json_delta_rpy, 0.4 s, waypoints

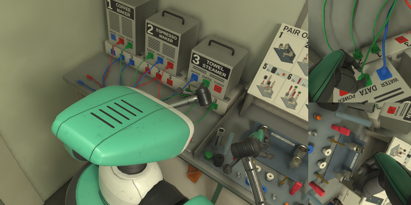R 521 -161 179, 62 -59 -51, 55 80 -26, 13, tips 15 27 124, 15 67 126, 6 43 74, -10 41 67, -22 40 59. L 623 255 140, 82 57 -7, 6 4 100, 9, tips 15 -30 124, 15 -65 126, 7 -43 74, -10 -40 66, -21 -39 59. Base. Camera -184 -305 983, 48 52 -71, 76 -64 4

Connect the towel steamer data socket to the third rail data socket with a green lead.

{"right": {"position": {"x": 0.1, "y": 0.0, "z": 0.0}, "thumb": {"thumb_x": 0.0, "thumb_y": 0.1, "thumb_z": 0.0}, "index": {"index_x": -0.9, "index_y": -0.4, "index_z": -0.1}, "middle": {"middle_x": -0.1, "middle_y": 0.2, "middle_z": -0.2}, "ring": {"ring_x": -0.1, "ring_y": 0.2, "ring_z": -0.8}, "little": {"little_x": 0.3, "little_y": 0.2, "little_z": -0.6}}, "left": {"position": {"x": 1.0, "y": 1.2, "z": -0.4}, "rotation": {"roll": 0.5, "pitch": 0.1, "yaw": 0.0}, "grip": 0.00, "thumb": {"thumb_x": 0.1, "thumb_y": -7.0, "thumb_z": 0.0}, "index": {"index_x": 1.3, "index_y": 8.0, "index_z": 0.0}, "middle": {"middle_x": 0.0, "middle_y": -0.3, "middle_z": -0.1}, "ring": {"ring_x": 0.0, "ring_y": -0.9, "ring_z": 0.5}, "little": {"little_x": 0.3, "little_y": 0.3, "little_z": 0.0}}, "base": {"forward": 0.1, "left": 0.1, "turn_left": 0.0}}
